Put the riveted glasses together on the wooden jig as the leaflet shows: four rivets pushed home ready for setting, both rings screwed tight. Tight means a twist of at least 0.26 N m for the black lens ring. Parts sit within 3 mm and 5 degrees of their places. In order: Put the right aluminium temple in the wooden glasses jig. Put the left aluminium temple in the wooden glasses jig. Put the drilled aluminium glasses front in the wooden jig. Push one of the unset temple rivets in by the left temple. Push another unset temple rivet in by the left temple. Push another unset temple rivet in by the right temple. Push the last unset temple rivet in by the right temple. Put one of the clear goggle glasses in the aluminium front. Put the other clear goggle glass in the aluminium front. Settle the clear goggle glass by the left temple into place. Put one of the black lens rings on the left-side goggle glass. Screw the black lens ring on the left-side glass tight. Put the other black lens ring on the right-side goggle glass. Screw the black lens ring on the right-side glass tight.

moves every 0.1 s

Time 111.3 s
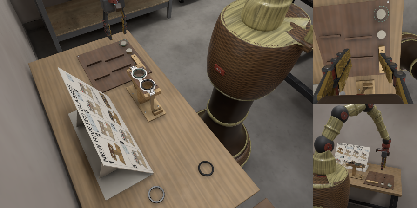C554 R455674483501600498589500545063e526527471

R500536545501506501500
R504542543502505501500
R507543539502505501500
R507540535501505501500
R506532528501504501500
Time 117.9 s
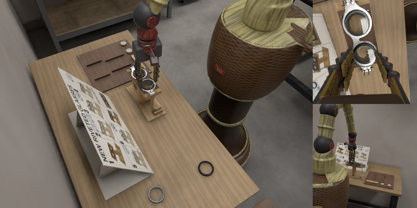C554 R492671405500600501594500534048e547515431

hold
hold
hold
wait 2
R500499502
hold
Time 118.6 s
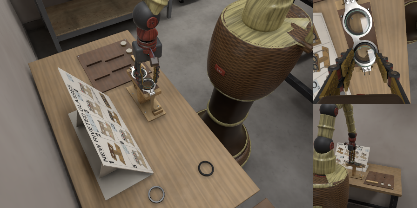C554 R492671405500600501594500534048e546515430

hold
hold
R500500502
R500501502
R500504502499499500500
R500505502
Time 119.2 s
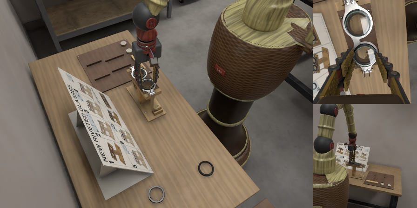C554 R492672405500600500594500534048e545516431

R501505502
R500503501
hold
hold
R500500501500500501510
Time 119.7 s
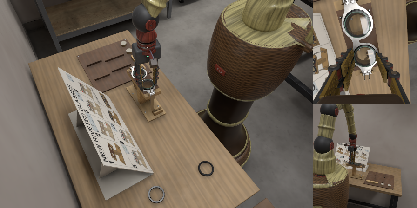C554 R492674405501600500594500535048e544517430

hold
hold
hold
R501500501
hold
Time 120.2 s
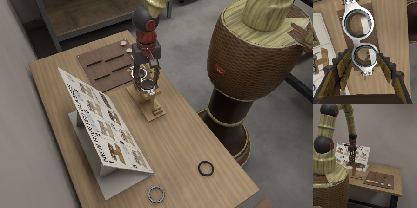C554 R492674405500600500594500535058e544517430

R501498502
R501496502
R498494506500497500500
R494492513500492500500
R489493521500487500500
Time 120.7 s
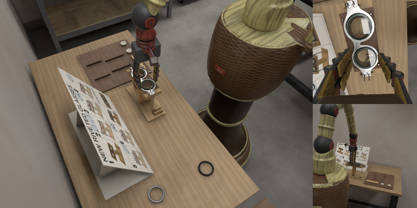C554 R491672408500600500592500539059e545516432

R486496527500484500500
R485498528500483500500
R487498524500485500500
R491498518501489501500
R496498511501493501500
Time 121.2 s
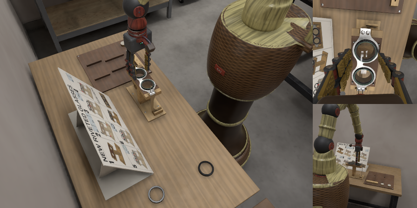C554 R484671419500600499579500562059e542516438

R499499506501496500500
R500498502
hold
hold
hold
hold
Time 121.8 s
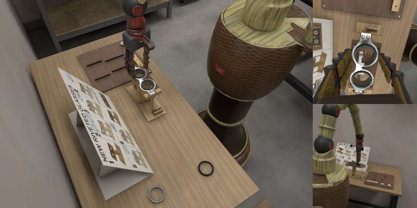C554 R483671421500600500576500564059e541517439

R502498500
hold
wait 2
R501500501
hold
R502502500
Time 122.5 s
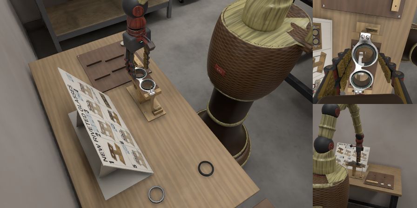C554 R483672421500600500577500564059e541517439

R502503500
R502503500
R501501500
R501500500
R501499501499500500487
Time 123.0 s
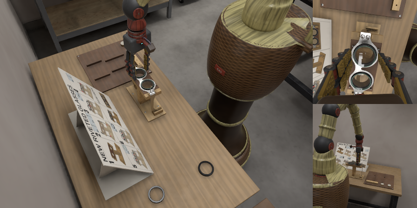C554 R483673420500600500577500564059e540518438

R501499501
hold
hold
hold
R501498500
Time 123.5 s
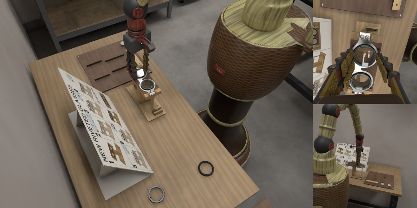C554 R484674421500600499577500564049e540518439

hold
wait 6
R501498501
R501498502
R501499502500500501510
R501499501
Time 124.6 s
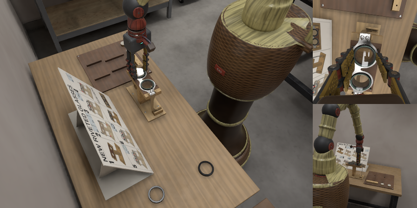C554 R483673421500600499577501564049e540517439

hold
hold
hold
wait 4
R500498500
hold
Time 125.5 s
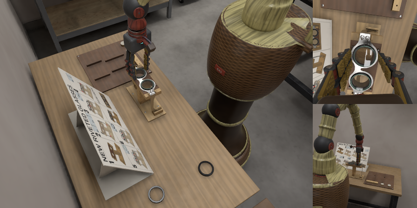C554 R483673421500600500577501564059e540517439

R500498499
R500498499
R499498499
hold
R500498499
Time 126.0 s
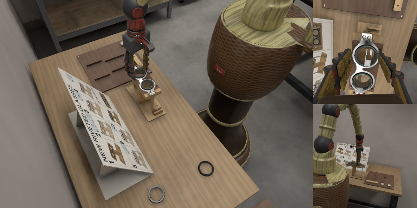C554 R483673420500600500577501564059e540518439

hold
hold
Re492502497
R501499501
hold
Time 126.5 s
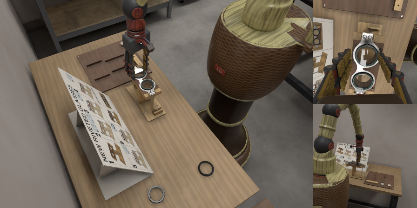C554 R482673420500600500577501564059e539517438

R501498501
R502497501
R503494501
R504487497500499500500
R507480491500498500518
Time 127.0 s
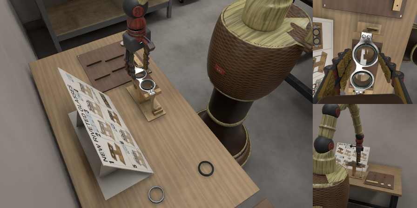C554 R483671420500600499576501565059e541516439

R514481477500496500500
R522488463500494499500
R528495451501492499500
R529498445500492500500
R528498442500492500500
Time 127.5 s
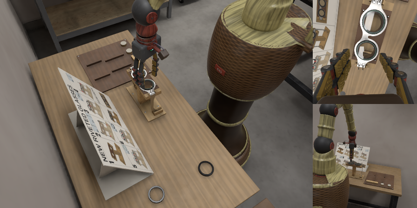C554 R493666401500600501569500573069e549513429

R525498441499491500500
R521498440499491499500
R518499440499491499500
R514499439499491500500
R512499438499491500500
